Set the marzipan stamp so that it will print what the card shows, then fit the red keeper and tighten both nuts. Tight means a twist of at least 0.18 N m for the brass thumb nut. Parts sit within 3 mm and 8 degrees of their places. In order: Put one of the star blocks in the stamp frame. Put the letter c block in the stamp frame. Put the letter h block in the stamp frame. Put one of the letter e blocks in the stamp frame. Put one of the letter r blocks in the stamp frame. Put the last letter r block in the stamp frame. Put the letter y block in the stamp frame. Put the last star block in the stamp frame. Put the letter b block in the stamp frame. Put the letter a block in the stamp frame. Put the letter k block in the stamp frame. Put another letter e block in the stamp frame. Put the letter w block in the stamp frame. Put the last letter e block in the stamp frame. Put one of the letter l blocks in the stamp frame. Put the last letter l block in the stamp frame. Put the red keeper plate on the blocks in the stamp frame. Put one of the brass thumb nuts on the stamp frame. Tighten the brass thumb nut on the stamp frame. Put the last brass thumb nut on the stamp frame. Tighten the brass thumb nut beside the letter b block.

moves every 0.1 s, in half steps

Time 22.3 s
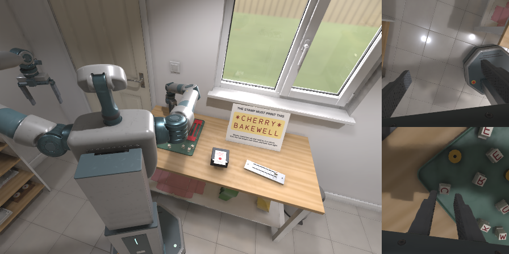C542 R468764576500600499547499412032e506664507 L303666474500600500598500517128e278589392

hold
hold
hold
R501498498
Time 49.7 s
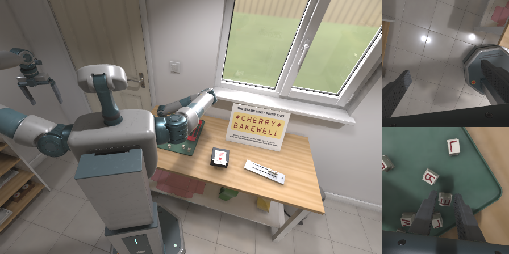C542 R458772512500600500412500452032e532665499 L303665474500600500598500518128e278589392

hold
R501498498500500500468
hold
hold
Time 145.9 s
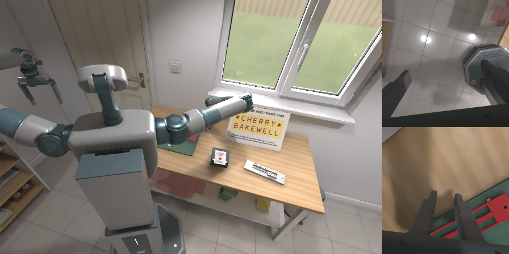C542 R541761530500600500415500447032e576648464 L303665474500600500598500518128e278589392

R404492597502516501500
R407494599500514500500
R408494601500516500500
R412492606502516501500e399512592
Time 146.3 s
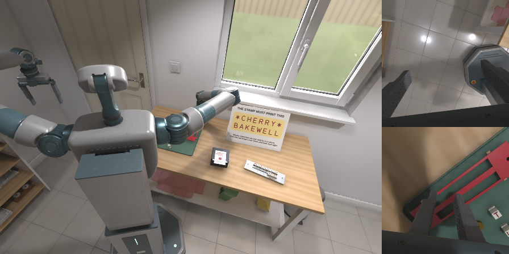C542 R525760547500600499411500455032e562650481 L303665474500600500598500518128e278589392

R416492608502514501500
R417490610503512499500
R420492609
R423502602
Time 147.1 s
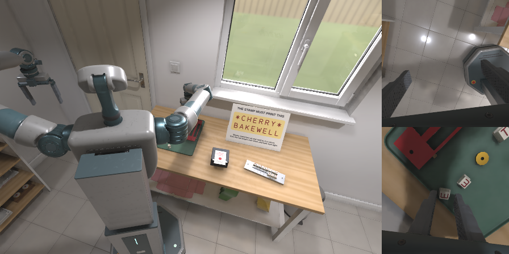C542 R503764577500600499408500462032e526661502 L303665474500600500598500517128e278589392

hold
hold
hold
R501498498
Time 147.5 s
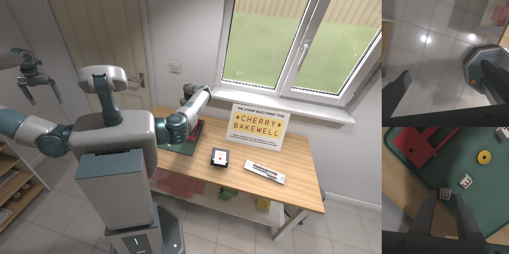C542 R503765578500600500408500461032e524662503 L303665474500600500598500518128e278589392

R501502498
R501514498500502500500
R502528496500504500500
R502536496
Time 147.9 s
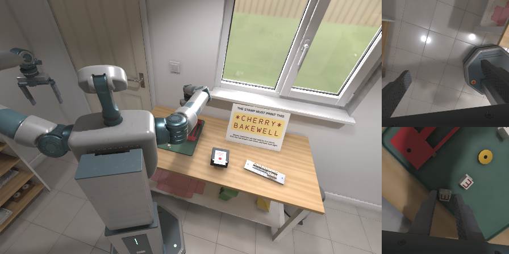C542 R503768578500600500407500463032e523664503 L303665474500600500598500518128e278589392

R501534498
R501524498
R501514498
hold
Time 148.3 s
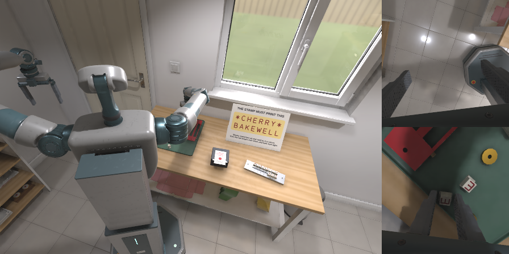C542 R503772578500600500407500463032e521667503 L303665474500600500598500518128e278589392

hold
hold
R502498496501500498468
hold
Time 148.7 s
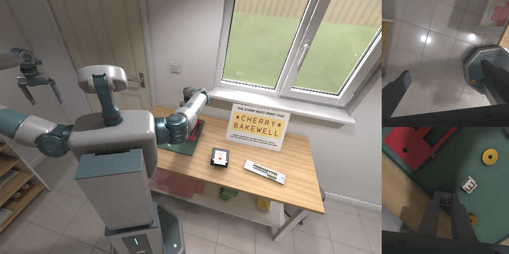C542 R503772578500600500407500463018e521668503 L303665474500600500598500517128e278589392

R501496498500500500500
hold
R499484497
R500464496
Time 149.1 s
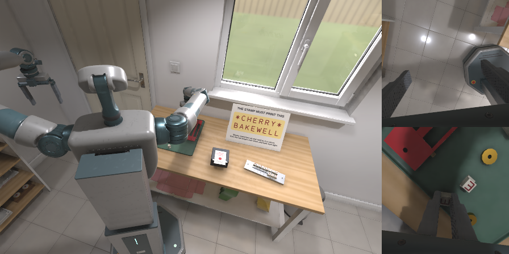C542 R503771578500600500407500463018e521667503 L303665474500600500598500518128e278589392

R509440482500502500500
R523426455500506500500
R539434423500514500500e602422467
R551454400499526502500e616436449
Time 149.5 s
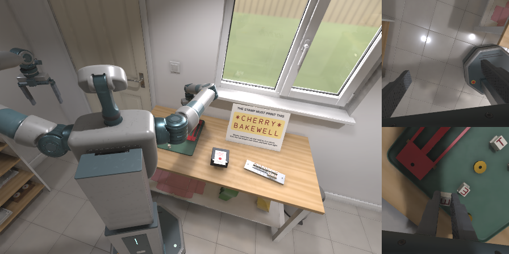C542 R507760570501600501405501467019e533657500 L303665474500600500598500517128e278589392

R557476388499538502500e610452444
R560490387497544501500
R563494390497548501500
R563494393497548501500
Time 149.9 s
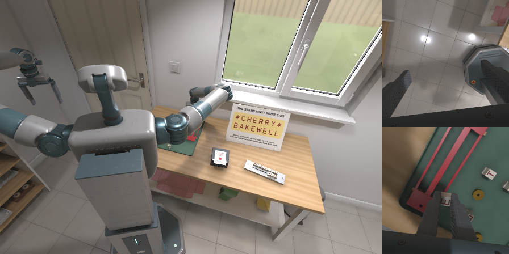C542 R517758552501600501400501493018e552649489 L303665474500600500598500518128e278589392

R569496396497548501500
R572496398497546501500
R577498402499546502500
R579496406500548500500e571490417 Le502498505
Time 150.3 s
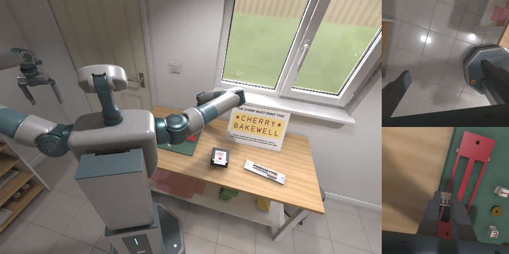C542 R529758535500600500402500520018e567647475 L303665474500600500598500518128e278589392

R582498409500548500500e570498410
R585498413498548499500e566506406
R589500418498546499500
R595498420498546499500
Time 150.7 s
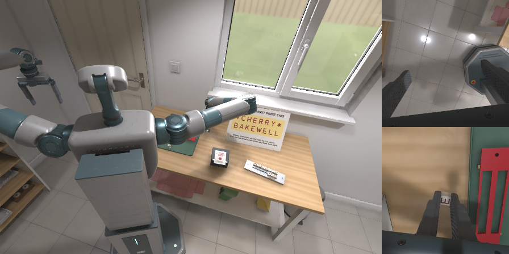C542 R544758520500600500412500547018e580647459 L303665474500600500598500518128e278589392

R595500423500546500500
R597500424500548500500
R595500423500548500500
R596500426500546500500
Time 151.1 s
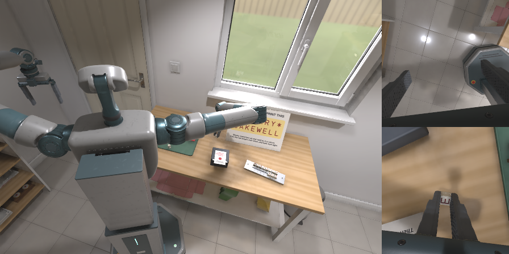C542 R561758508500600500429500570018e588648441 L303665474500600500598500518128e278589392

R596500426500546500500
R596502426500546500500
R595500423498548499500
R595500423498548499500
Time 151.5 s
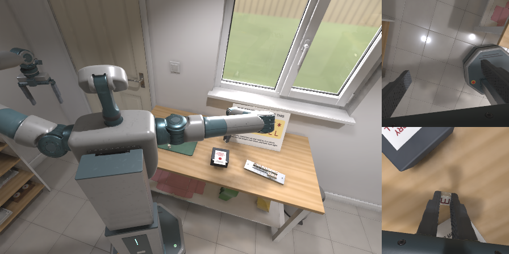C542 R577758495500600500451500587018e593648425 L303665474500600500598500518128e278589392

R594498422498546499500
R592498421500546500500
R591498418500546500500e506502413
R589498418501546498500e504506417
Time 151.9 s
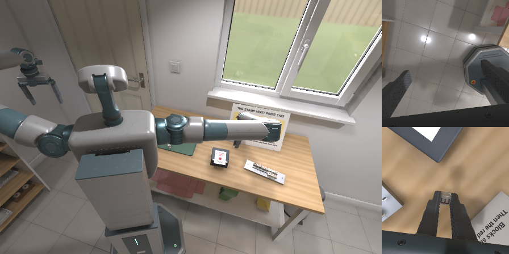C542 R593758482500600500477500597018e595648410 L303665474500600500598500518128e278589392

R588496415501546498500e501506415
R585496413501548498500e499502423
R584494410500548500500e496500424
R582496409498548499500e494502432
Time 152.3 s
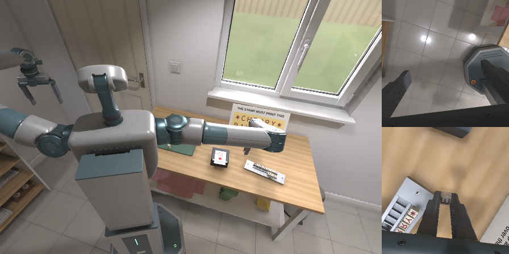C542 R608758467500600500505500600018e595649396 L303665474500600500598500518128e278589393

R582494409498546499500
R580494409498546499500
R579492406500546500500e491500439
R580492404501544498500e487500437
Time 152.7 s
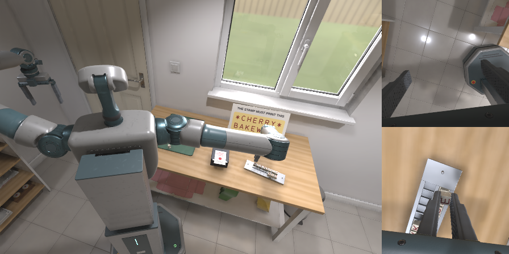C542 R622757451500600500532501595018e593649385 L303665474500600500598500518128e278589393

R579498403501538498500e488508444
R576510408500528500500e490512461
R561526425500516500500
R541532451
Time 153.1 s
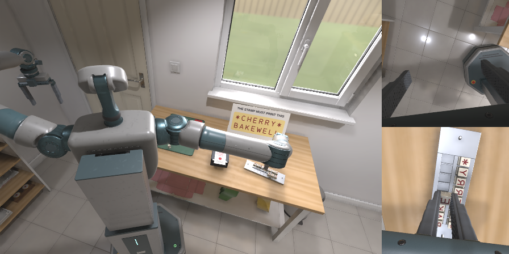C542 R634760437499600500547500589018e592651377 L303665474500600500598500518128e278589393

R519526476499502497500
R507516490
hold
hold
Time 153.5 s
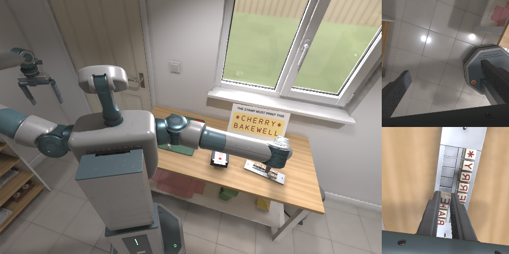C542 R636763435500600499547500588018e592652377 L303665474500600500598500518128e278589393

hold
R496512498502500501500
R496524498
R498530499
R498526499
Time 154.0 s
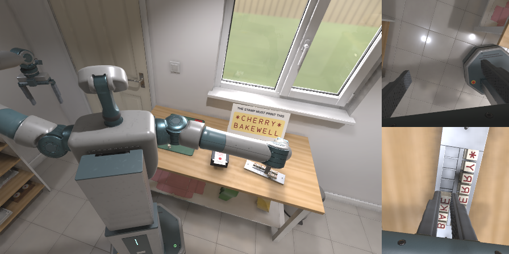C542 R636766435500600500547500588018e592653378 L303665474500600500598500518128e278589393

R501520498
R499516497
R499514497
R498510499
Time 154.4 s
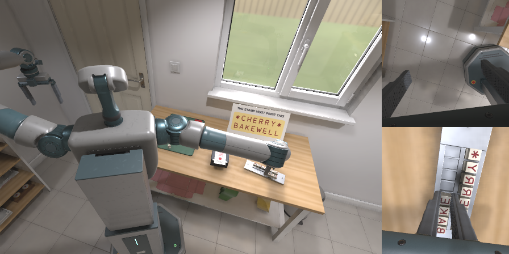C542 R636770435500600500547500588018e592655380 L303665474500600500598500518128e278589393

R498506499
Re497508496
hold
hold
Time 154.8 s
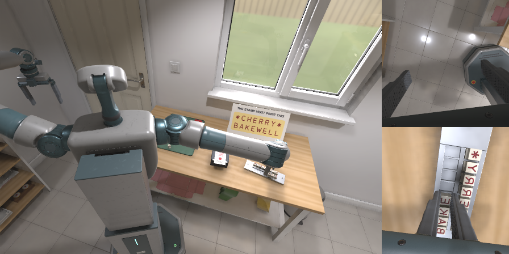C542 R636770435500600500547500588018e592655380 L303665474500600500598500517128e278589393

hold
R498504499501500503510
R498504499501500503506
hold
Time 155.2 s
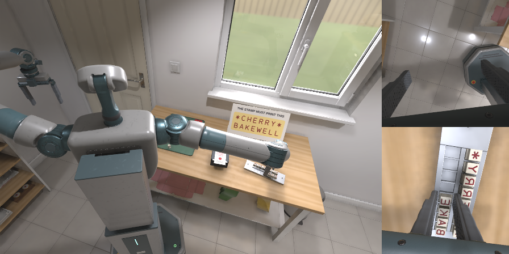C542 R636771435499600500547500588024e592656380 L303665474500600500598500518128e278589393

hold
R499492497
R496472498
R487450503501498498500
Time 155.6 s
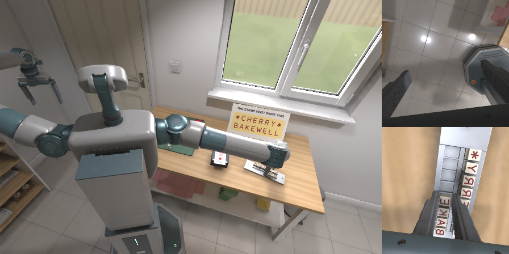C542 R636770435499600500547500588024e592655380 L303665474500600500598500518128e278589393

R460432520501490498500e498462474
R432428537500482500500e496462473
R411438551500470500500e498468486
R403452554500460500508e500474496
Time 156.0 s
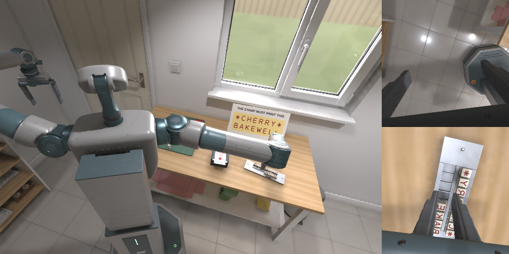C542 R627759440500600500539500592024e591649376 L303665474500600500598500518128e278589393

R402462556500454500500e503482508
R402466556499452502500e505484516
R404468556499452502500e506490523
R405472555499450502500
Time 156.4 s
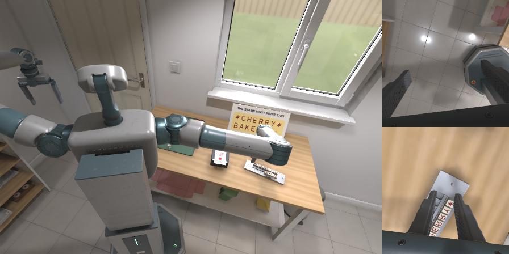C542 R610753450500600500512500599032e592646378 L303665474500600500598500518128e278589393

R405472555499450502500
R405476555502450501500
R402478556502452501500e509498545
R404482556502452501500e509502549
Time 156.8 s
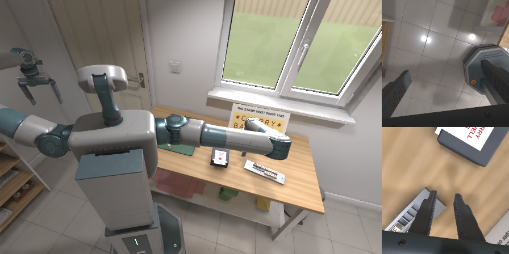C542 R594749460500600500482500598032e593644384 L303665474500600500598500518128e278589393

R403484558499452502500e509506561
R404488556499452502500e508506572
R403490558499452502500e507506573
R403494558500452500500
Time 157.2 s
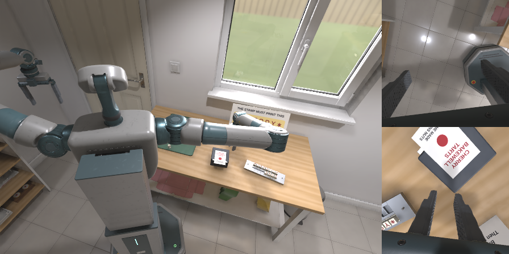C542 R579747469500600499458501591032e595645395 L303665474500600500598500518128e278589393

R403496558502452501500
R403500558500452500500
R403502558500452500500
R403504558500452500500
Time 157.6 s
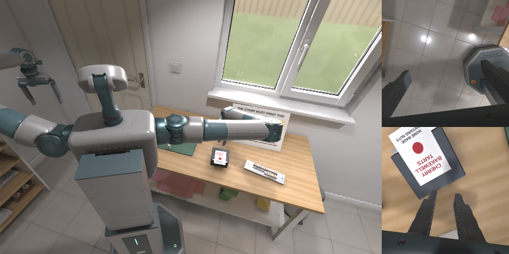C542 R561747481501600499431501573032e595646411 L303665474500600500598500518128e278589393

R403504558501452503500
R403504558501452503500
R403504558501452503500
R403506558500452500500
